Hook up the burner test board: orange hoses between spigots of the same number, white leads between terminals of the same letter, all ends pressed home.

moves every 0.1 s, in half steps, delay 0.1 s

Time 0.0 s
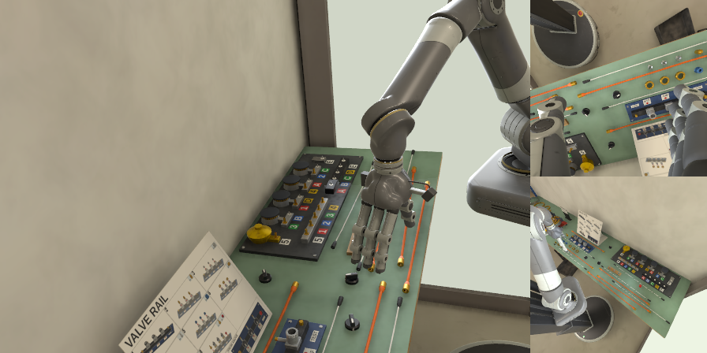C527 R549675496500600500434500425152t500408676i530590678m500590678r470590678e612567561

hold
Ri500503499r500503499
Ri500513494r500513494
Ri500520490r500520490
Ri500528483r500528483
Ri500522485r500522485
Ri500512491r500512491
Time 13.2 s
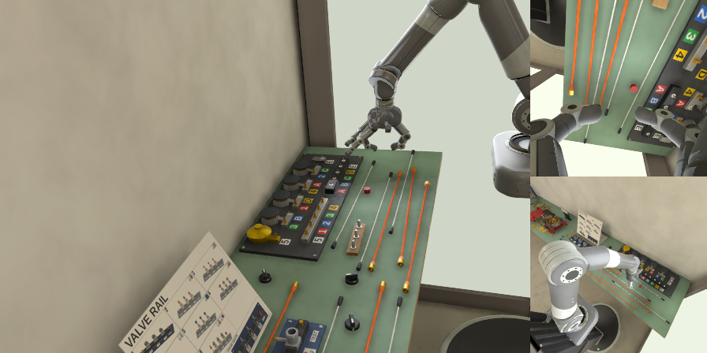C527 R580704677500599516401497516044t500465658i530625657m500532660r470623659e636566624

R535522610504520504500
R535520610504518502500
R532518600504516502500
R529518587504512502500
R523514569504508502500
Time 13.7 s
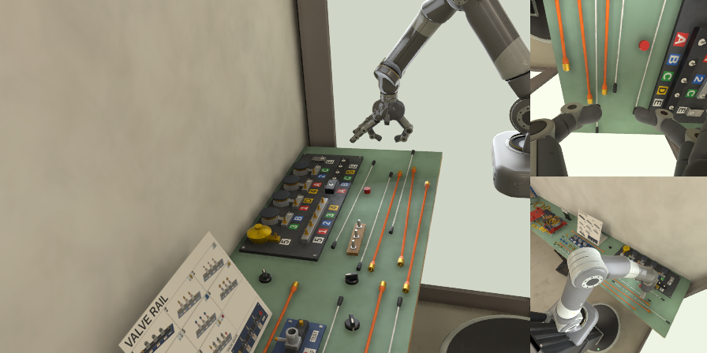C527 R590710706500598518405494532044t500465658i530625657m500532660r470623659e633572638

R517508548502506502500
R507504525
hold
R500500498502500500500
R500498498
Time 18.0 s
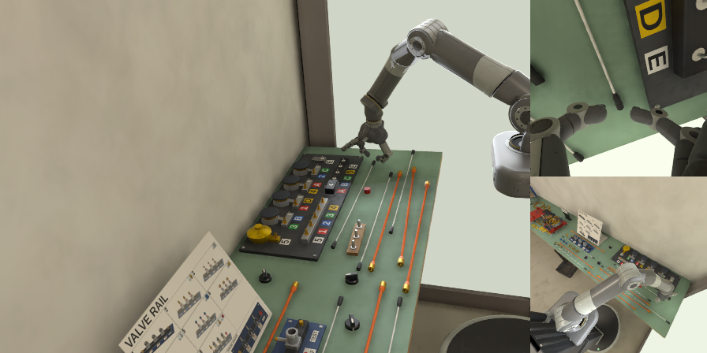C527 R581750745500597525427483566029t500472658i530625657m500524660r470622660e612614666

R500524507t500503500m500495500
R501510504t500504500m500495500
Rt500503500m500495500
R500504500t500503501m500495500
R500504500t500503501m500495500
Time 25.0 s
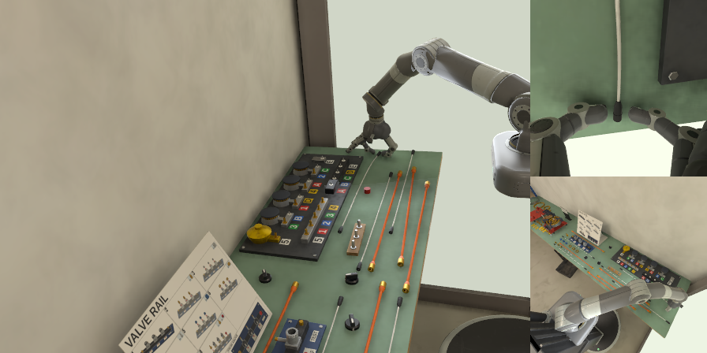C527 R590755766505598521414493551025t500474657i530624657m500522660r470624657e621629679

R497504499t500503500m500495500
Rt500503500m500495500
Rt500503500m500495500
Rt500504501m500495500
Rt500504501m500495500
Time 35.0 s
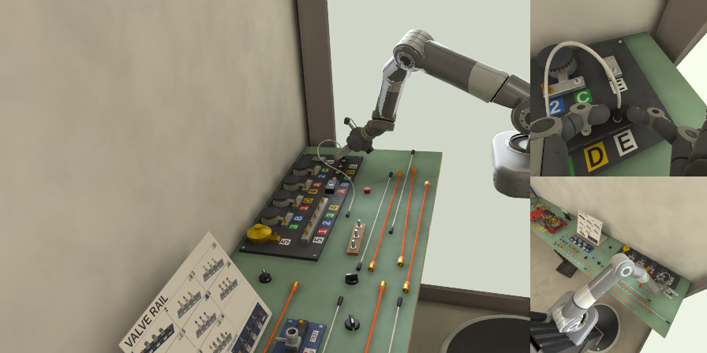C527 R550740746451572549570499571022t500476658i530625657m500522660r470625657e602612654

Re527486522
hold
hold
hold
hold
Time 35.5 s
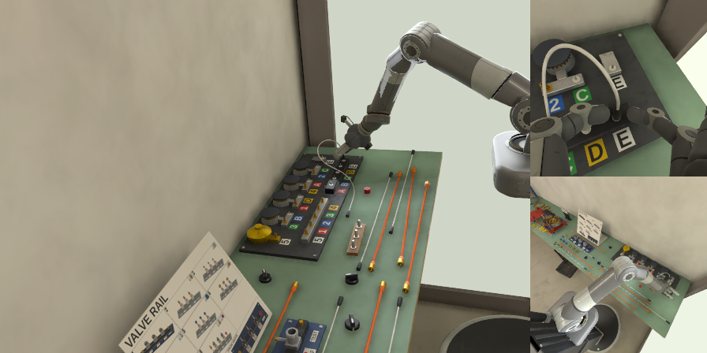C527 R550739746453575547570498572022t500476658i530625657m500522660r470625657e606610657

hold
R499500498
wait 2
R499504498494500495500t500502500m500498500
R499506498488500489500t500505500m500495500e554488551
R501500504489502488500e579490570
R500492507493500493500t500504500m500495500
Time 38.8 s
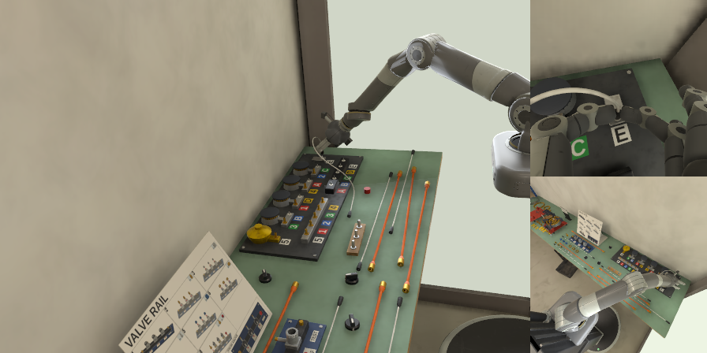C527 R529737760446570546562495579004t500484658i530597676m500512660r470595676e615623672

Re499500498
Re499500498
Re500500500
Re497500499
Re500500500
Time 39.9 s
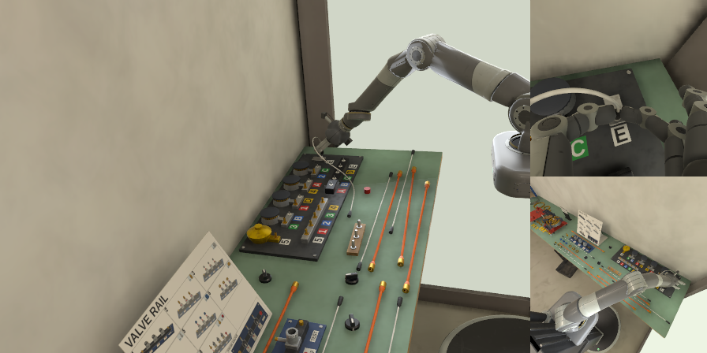C527 R529737760446570547562495579004t500484658i530597676m500512660r470595676e614622672

R500504500500506500500
R500510500501514502500
R497510499501512502500
R497504502
R502506503
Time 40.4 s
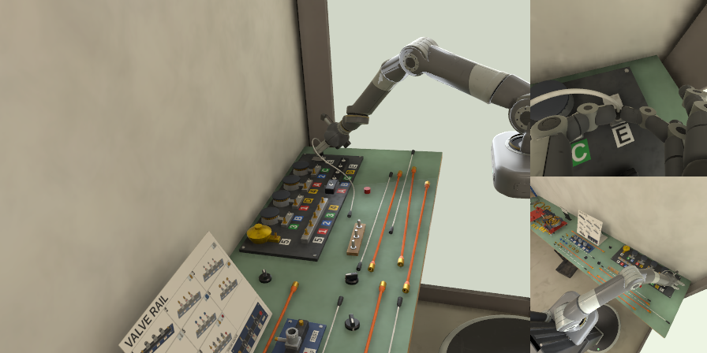C527 R529739760449570550567495574004t500484658i530596676m500512660r470595676e608624667

R501508502
R497508499
R500506500
R503508501
R500510500
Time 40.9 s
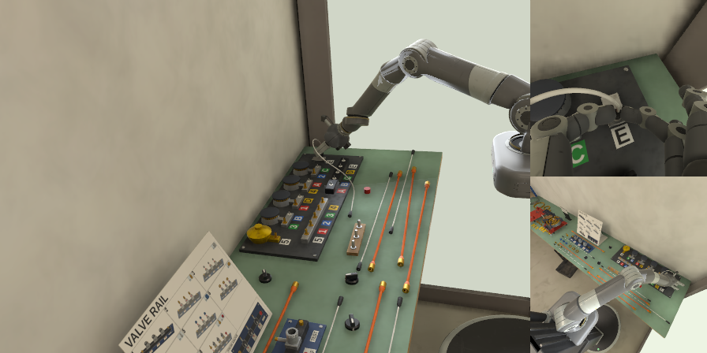C527 R529741761449570551567495574004t500484658i530596676m500512660r470595676e607626667

R499510498
hold
hold
hold
hold
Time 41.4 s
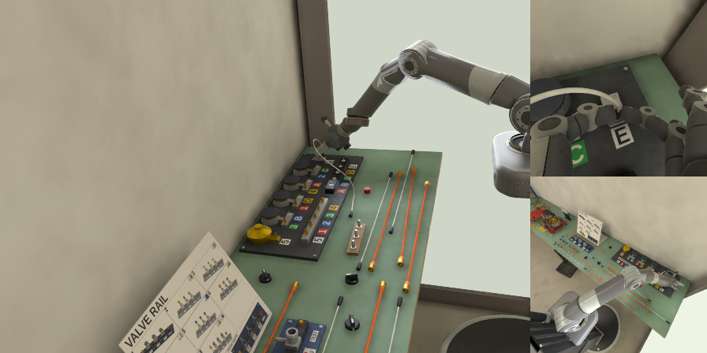C527 R529741761449569551567495574004t500484658i530596676m500512660r470595676e607626667

hold
R499506498500500500500
hold
R499510498502500499500
R499518498
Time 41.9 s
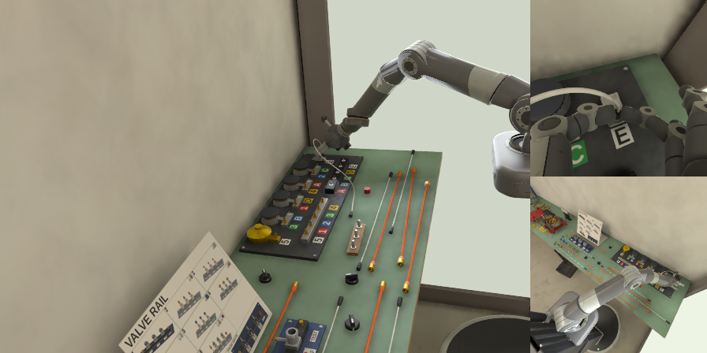C527 R529741761449569551567495574004t500484658i530596676m500512660r470595676e606626666

R499522498
R499526498
R500534500
R502538499
R501538497
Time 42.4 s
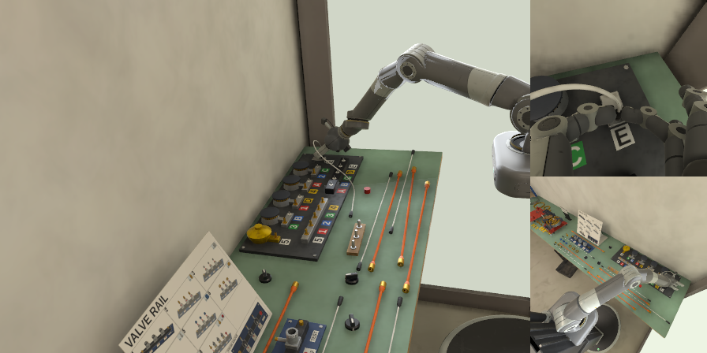C527 R529743761449569552567494574004t500485657i530596676m500512660r470595676e604629665

R499544498
hold
R501544497
hold
hold
R499532498
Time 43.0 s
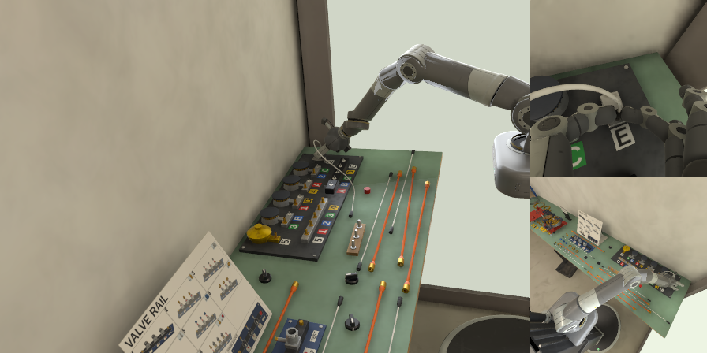C527 R529743761448568552567494574005t500485657i530596676m500513660r470595676e604629666

R500518500
R500506500
R497498499
R497496499
hold
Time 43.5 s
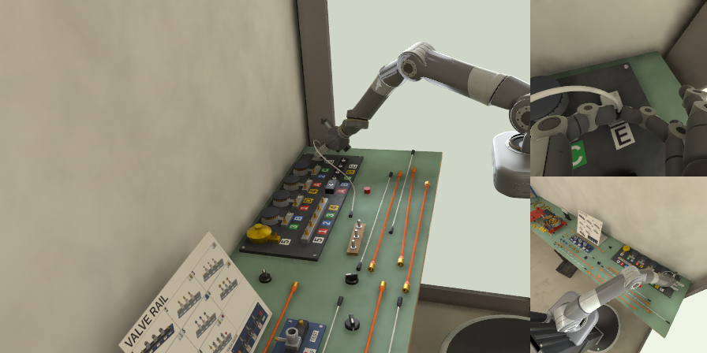C527 R529743761450570551567495574004t500485658i530596676m500512660r470595676e606628666

hold
R497500499t500513492m500478486
R497502499t500499500m500499500
Rt500498500m500501500
R499500498t500497500m500503500
R505492494t500496500m500503500
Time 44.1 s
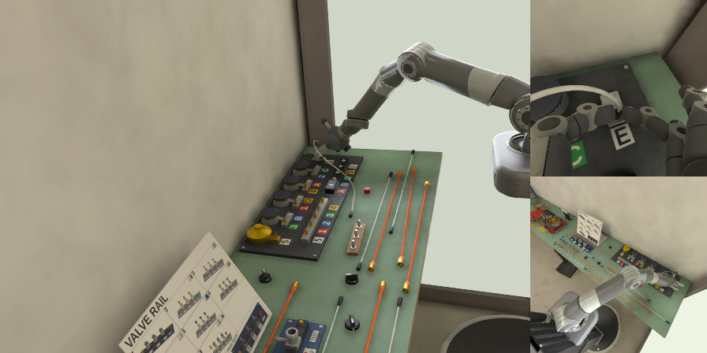C527 R529743761449569551567494574007t500483658i530596676m500514661r470595676e605628666

R514482485t500493500i500508496m500508500r500508496
R525466473t500485501i500517490m500515499r500519490e491454470
R536456464t500485501i500521487m500516500r500520488e491438458
R550450449498506494500i500518487r500516489e491424444
R561450437497514488500t500494500i500512491m500506500r500511491e488418426
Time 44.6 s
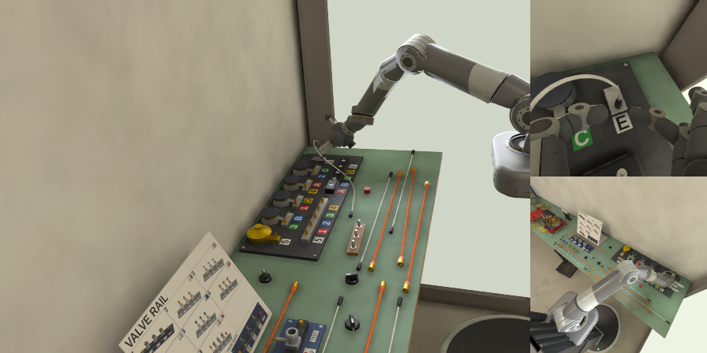C527 R536735754450569552568494573036t500469658i530614666m500529660r470613667e603613656

R566456423495526479500i500507494r500509493
R567466418495534472500i500504496r500506495
R562476410496538466500i500502498
R556484404495538465500r500502499
R547492398492536464500i500501499e486480422
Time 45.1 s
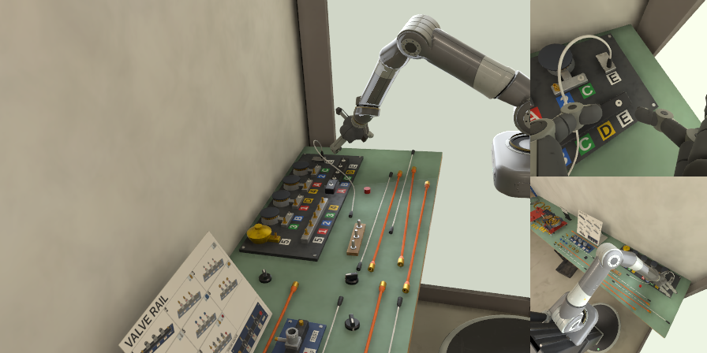C527 R554725732482579558582480553044t500465658i530624658m500533660r470624658e597598628

R539496394491532465500e491486441
R527498390488528472500e500486457
R513500387483524478500
R489500391475518485500
R466500393467516494500
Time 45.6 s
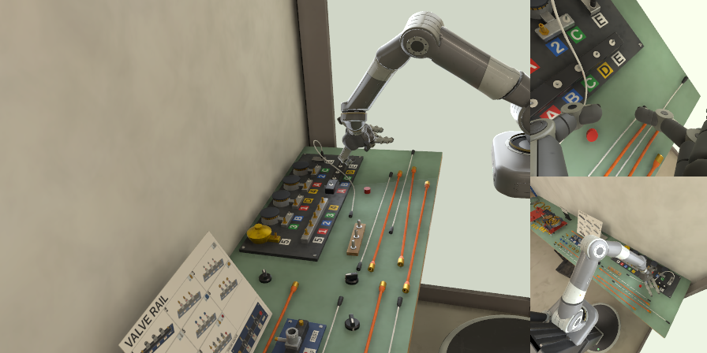C527 R562724702516586549587464535044t500465658i530624657m500533660r470624658e598593617

R455500398460516501500
R451500400456516506500
R451506400452516511500
R455514405453516513500e516504559
R460522416457516512500
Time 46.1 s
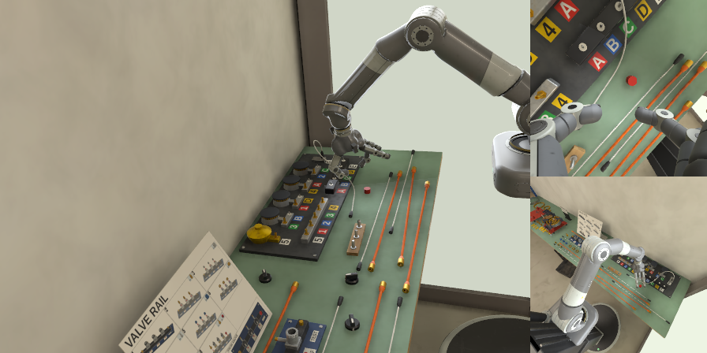C527 R550725673516598511593481532044t500465658i530624657m500533660r470624658e602592628

R468528428465514512500
R478528443472512509500
R485520460482508505500
R490510478489504502500
hold
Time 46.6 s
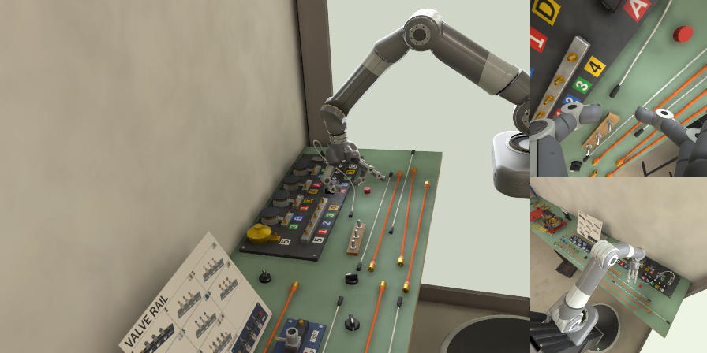C527 R544732656509599486597495525044t500465658i530624657m500533660r470624658e601596634

hold
hold
hold
hold
R501500502
hold
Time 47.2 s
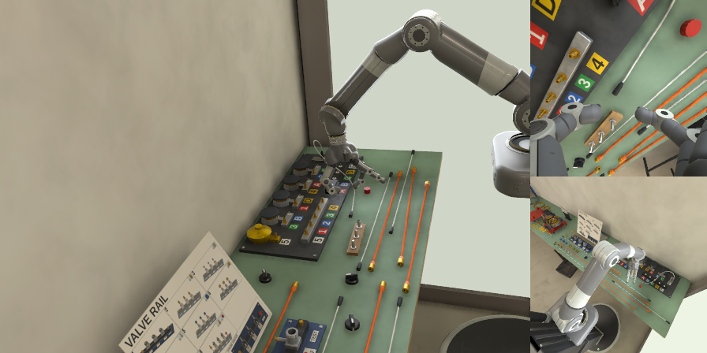C527 R543732656509598484597495525044t500465658i530624657m500533660r470624658e601596635

hold
hold
R502512496500510500500t500510500m500491500
R505526494497518499500t500514500m500488500
R504530492497522499500m500488500
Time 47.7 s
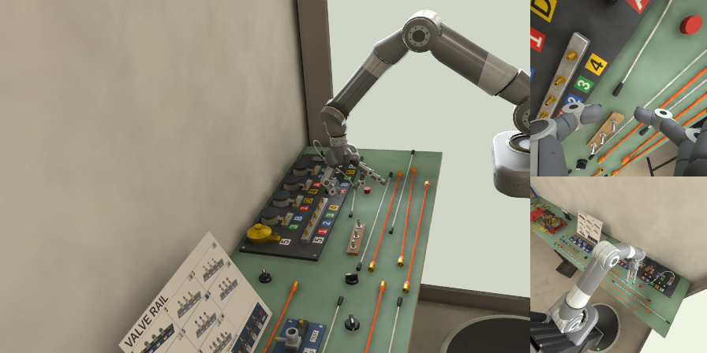C527 R544735655508598483598495518032t500472658i530624657m500526660r470624658e601597635

R503530493497522499500t500502498i500500501m500496498
R503530491497522499500t500508494i500495504m500484491r500498502
R504530492497522499500t500499500i500501500m500497500r500501499
R504530492497522499500t500501501
R505530494499522498500t500499501i500502498m500501503
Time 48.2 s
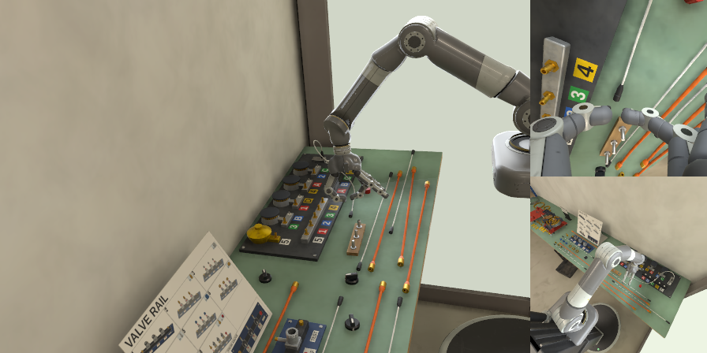C527 R545743653505598479600495497014t500478657i530624657m500516658r470623659e598601637

R504526492499522498500t500510495i500495504m500484492r500499501
R504524492497522499500t500501501i500501500m500502501r500502498
R505522494497522499500
R504522495497520499500
R501522494497512499500t500498501r500503497e498512511
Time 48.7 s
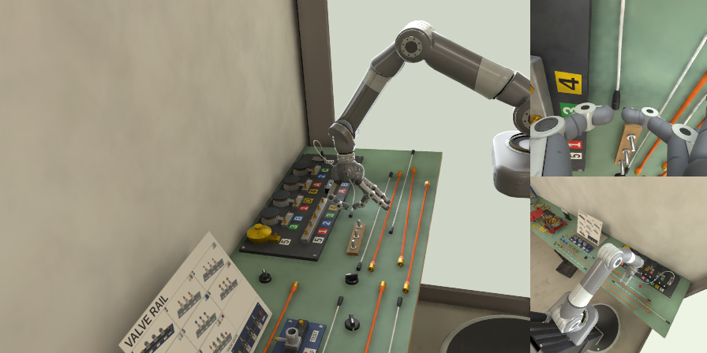C527 R546750651501597476597493476014t500480658i530624657m500517660r470622659e597604638

R501520494e498512511
R501516497
R501510497
R507504495
R514504495
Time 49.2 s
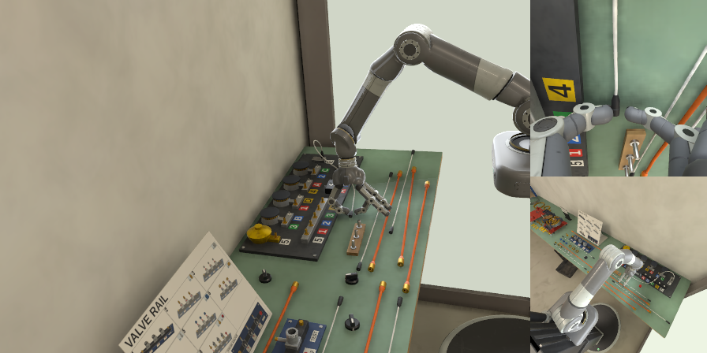C527 R546753650501597476596493474015t500480657i530625657m500518660r470622659e596606639

R515502497
R515498497
R514498495
R512500497
R506506505
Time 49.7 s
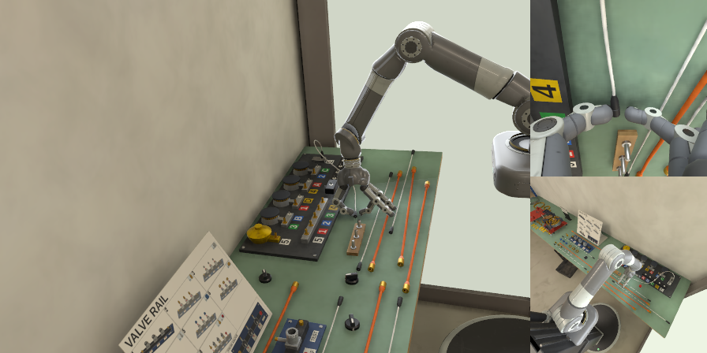C527 R550754649501597476596493474015t500480658i530625657m500518660r470622659e598604639

R500508514
R498506511
hold
hold
hold
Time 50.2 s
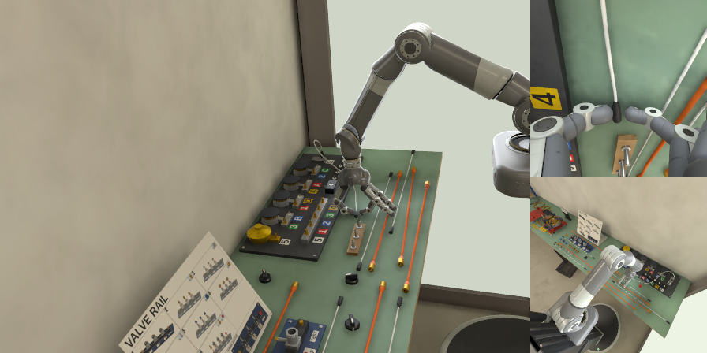C527 R550755651501597476596493474015t500480657i530625657m500518660r470622659e597606640

R500502500t500505501m500496500r500502498
R500504500m500495500
Rt500505501m500495500
Rt500504500m500495500r500503497
Rt500499500m500499499
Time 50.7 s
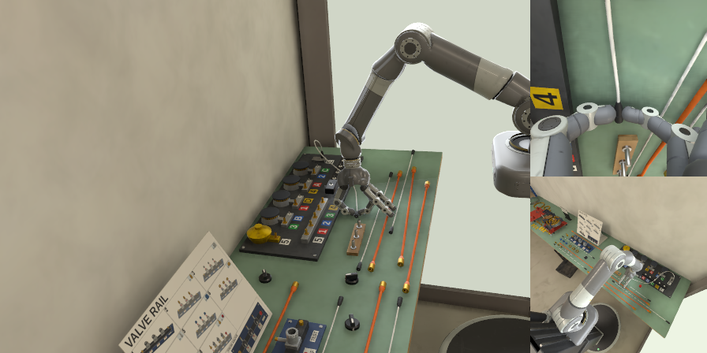C527 R550755651501597476596493474006t500484658i530625657m500514660r470621660e597606640

Rt500500499i500498502m500496497r500502498
Rt500502498i500493506m500493496r500498501
Rt500504498m500491496r500494504
Rt500503499i500492506m500494497r500494505
R500500500t500504498i500492506m500492496
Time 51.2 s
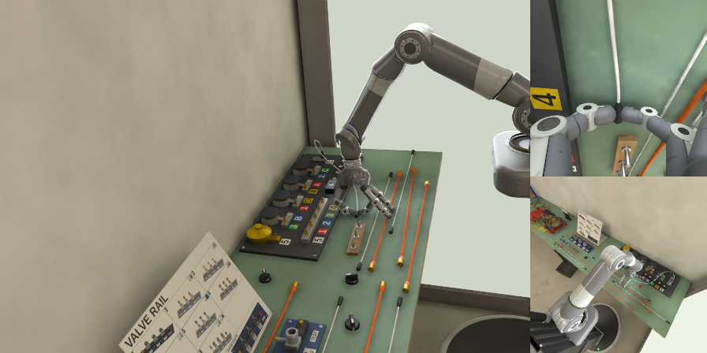C527 R550755651501597476596493474006t500484657i530620661m500513659r470612668e597606640

R500490500t500505498i500492506
R500478500501500502500i500492506m500491496
R500462500t500506497i500492505m500490495r500499500
R498446504501500502500t500504498i500492505m500492496r500498501
R493430514506498505500i500492505m500494497r500497502
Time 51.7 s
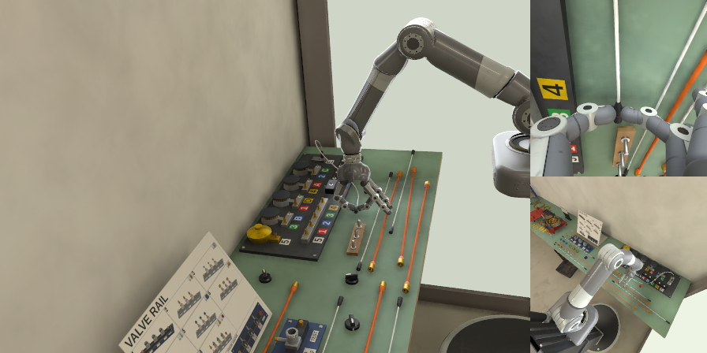C527 R550747651500597477596494474005t500484657i530608669m500513660r470608670e600600638

R488418525510498510500i500492505e539442483
R484406533512498514500i500492505r500502499e546438483
R478400539515496514500i500493503e547438477
R473396542517494515500e549442472
R475394546520494518500i500497501m500492496e550444471
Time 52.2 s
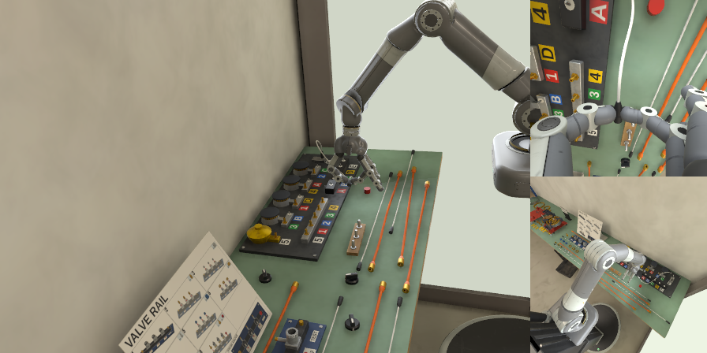C527 R544720661487599489597510478005t500484657i530597675m500513660r470608670e613583632

R483396553521494520500i500498501m500494497e555448474
R493402561522492519500e556454479
R511416573524492518500e557458488
R529426585526492516500e560462496
R540436591527490515500m500492496
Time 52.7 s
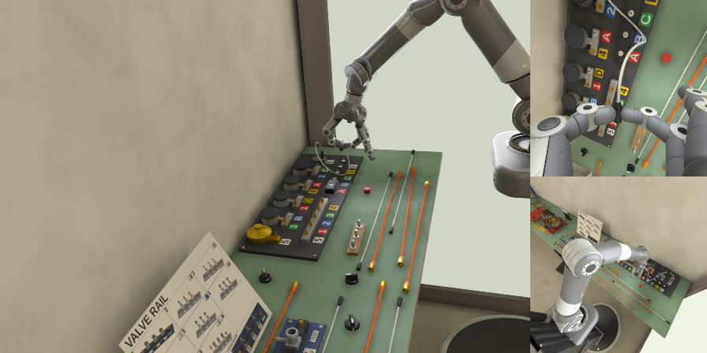C527 R545695680470595509595531490005t500484657i530595676m500513660r470608670e629570627

R543440592527488515500t500505497m500491495
R541442593529490514500t500506497m500490494
R543444594532490512500t500507497m500488494
R544444593533490509500t500508496m500487493
R543442592532492507500m500487492
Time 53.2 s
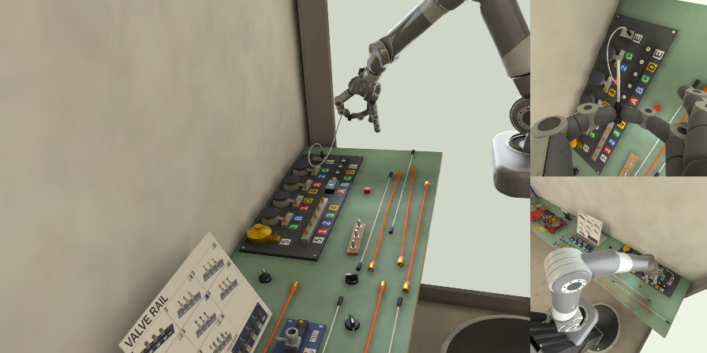C527 R556678707457584531590542511005t500484657i530595676m500512660r470608670e644564628

R543442592533494506500t500509496m500486492
R543442592536494502500
R543444592534494501500
R541444593536496500500
R543450594535500498500
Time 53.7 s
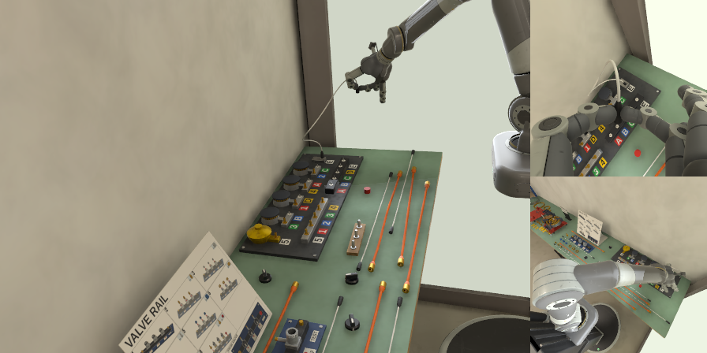C527 R568662734452569554588537530004t500485658i530595676m500513660r470608670e653562630

R535468587534500496500
R515526550533502495500
R495582506533504495500
R478610479533506495500
R477614470530508494500
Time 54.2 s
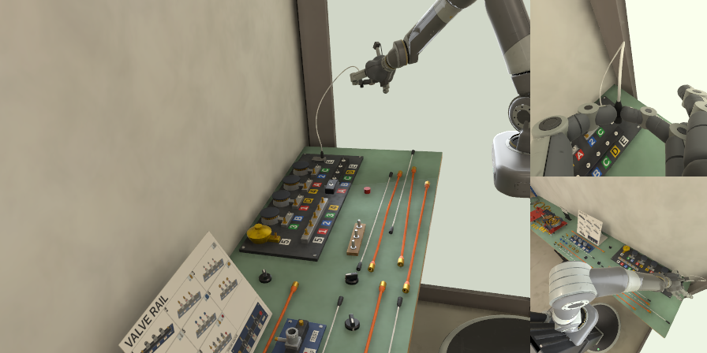C527 R571672744456552574590522538004t500485658i530595676m500513660r470608670e644567637

R479618466530510494500
R477620467530510494500e381580535
R476618465527510494500e378596530
R475614466524510493500e386606524
R476610472523512494500
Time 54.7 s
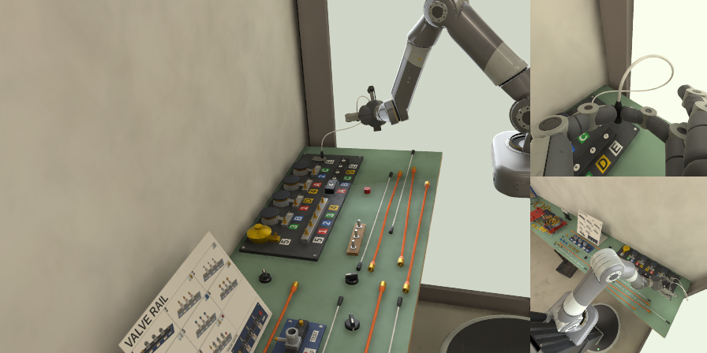C527 R565703736466533588594507533004t500485658i530595676m500513660r470608670e615589646

R474608479521510495500
R464600490519508496500
R456584513518508498500t500508495i500499500m500486492
R454568532513508498500t500507496m500488493r500499500
R460552537m500486492
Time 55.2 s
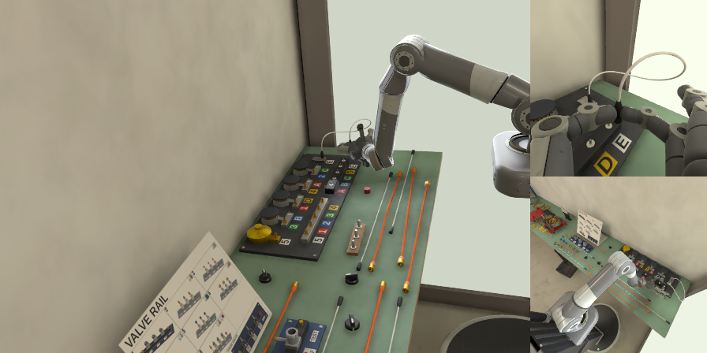C527 R555728738475518595597498525004t500485658i530594676m500513660r470608671e594622649

R470538530t500508495m500485491r500499500
R485530517r500495503
R494524509i500501500r500494504
R498512504m500486492r500494503
Rt500505497i500499500m500490495r500497501
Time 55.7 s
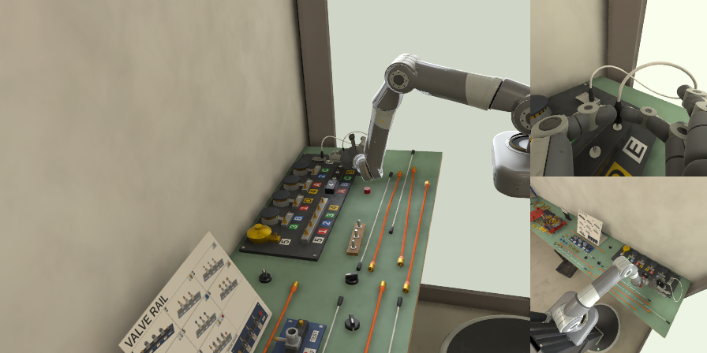C527 R551736743476518595597498525004t500485658i530595676m500513660r470601674e592631651

Rt500504498m500493496
Ri500499500r500497501
Ri500501500r500496502
Rr500495502
hold
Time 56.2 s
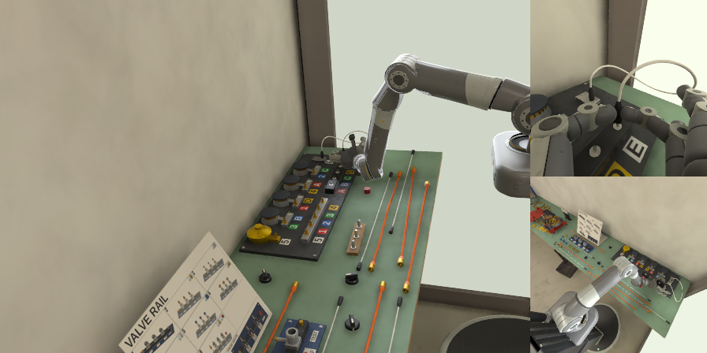C527 R551736743475518595597498525004t500485658i530594676m500513660r470597676e592631651

hold
R501506504504500502500
R500512510507500507500
R500512510
R500508507503500501500
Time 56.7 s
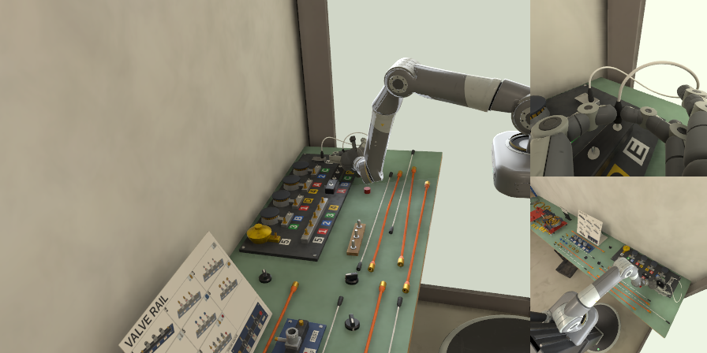C527 R551738744475514596597500525004t500485658i530594676m500513660r470594676e592636652

R501504504
R499506503
R498508501
R500508500
R502508499
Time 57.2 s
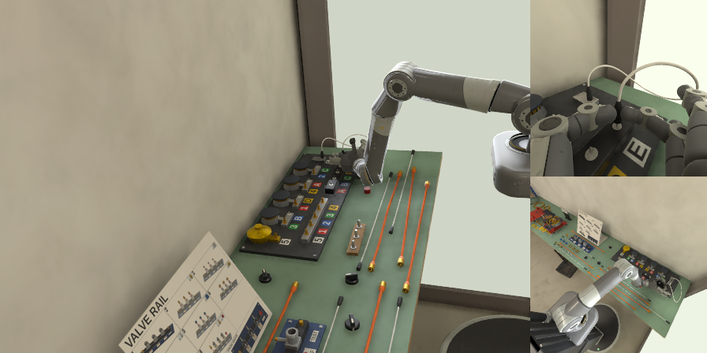C527 R550739745475514596597500525004t500485658i530594676m500513660r470594676e591638652

R500510500
R500508500m500492496
Rt500505497m500491495
Rt500506496m500489494
Rt500507495m500488493
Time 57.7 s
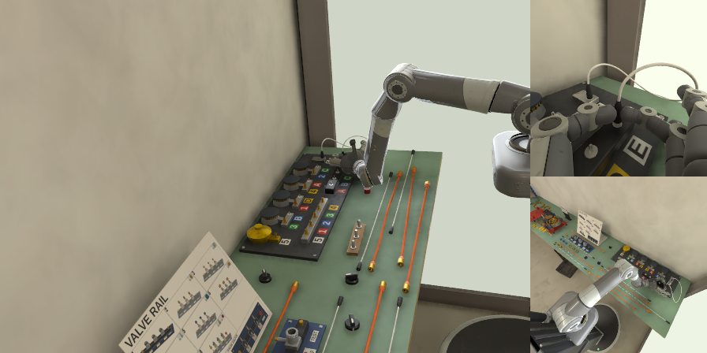C527 R550740745475513596597500525004t500485658i530594676m500512660r470594676e591639652

Rt500508495m500487492
Rt500511494i500502499m500483490r500501499
Rt500516490m500475483r500502499
Rt500517489m500474482r500501500
Rt500518488i500500501m500473481
R502504499i500499500m500472481
R502510499r500499500
R502516499
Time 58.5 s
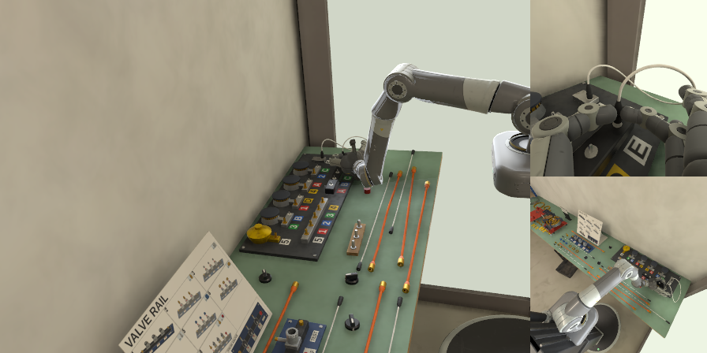C527 R550741745475513596597500525004t500485658i530595676m500512661r470596676e591640652

R502520499
R502524499
R502524499
R502530499
R502538499497500499500
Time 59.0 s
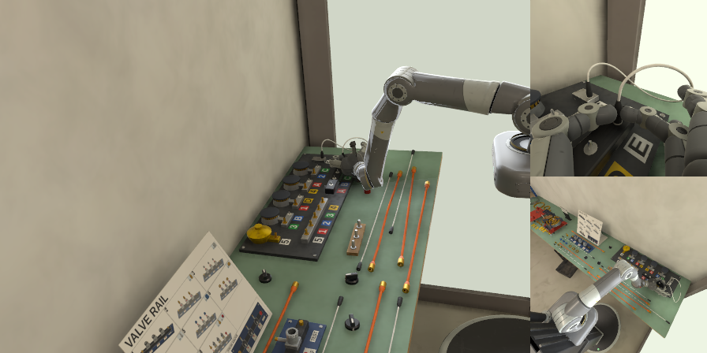C527 R550742745475512596597500525004t500485658i530595676m500512661r470595676e591642652

R502542499
R502542499
hold
hold
R502528499e503512508
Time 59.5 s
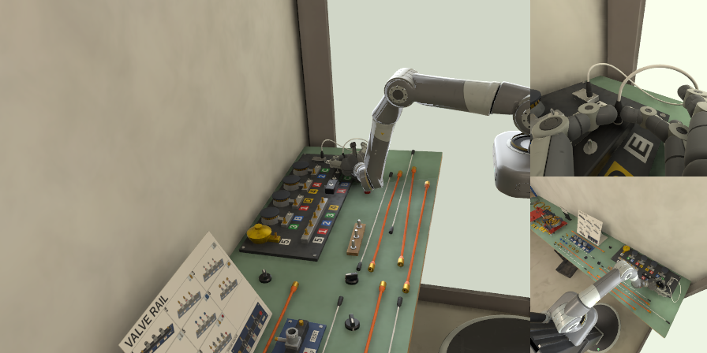C527 R550742745475511596597500526004t500486658i530595676m500512660r470595676e591643652

R502516499
R500506500
R500496500
R500494500
Rt500516489i500499501m500474482r500499501
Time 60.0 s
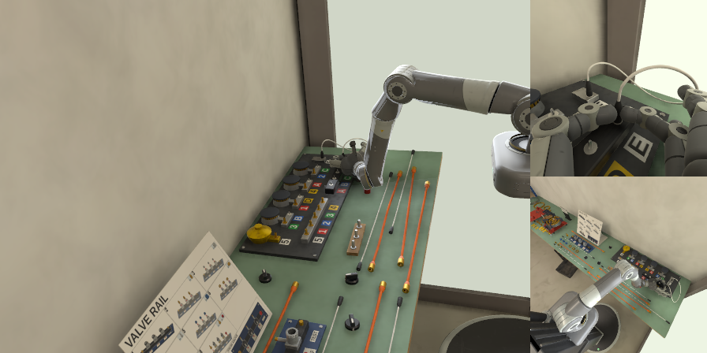C527 R550742745475514596597500525003t500485658i530595676m500512661r470595676e592640653

hold
Rt500517488i500500501m500473480
hold
hold
hold
